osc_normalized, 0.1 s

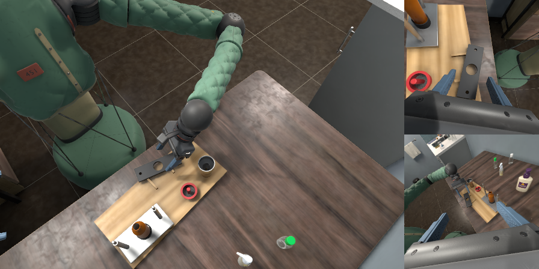R 573 -281 1099, 34 75 -57, 85 -50 -17, 110. L 634 62 821, -21 -52 -83, -92 38 -1, 71. Camera 944 -103 1614, -31 34 -89, 74 67 0

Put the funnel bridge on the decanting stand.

[0.000, 0.000, 0.000, 0.000, 0.000, 0.000, -1.00, -0.008, -0.024, -0.025, 0.000, 0.000, 0.000, -0.29]
